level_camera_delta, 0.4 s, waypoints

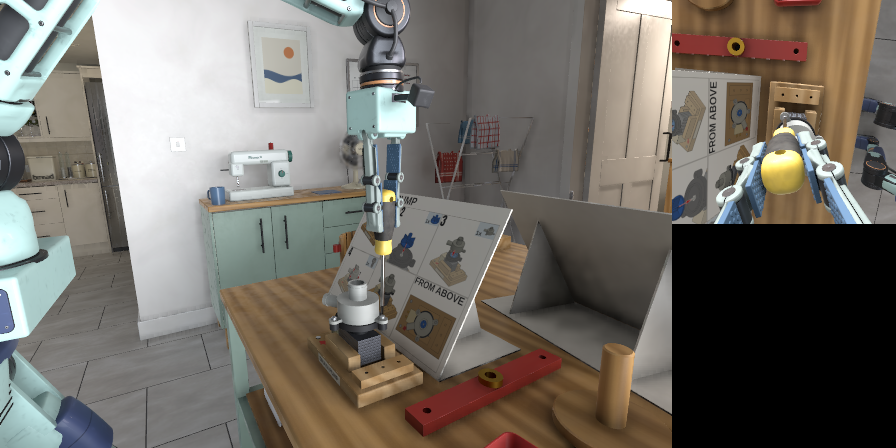R 69 104 566, 0 100 0, -68 -1 -73, 31. Base. Camera 374, -1 20 98, 100 4 0

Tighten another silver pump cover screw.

R500504503501415500491 B500500500
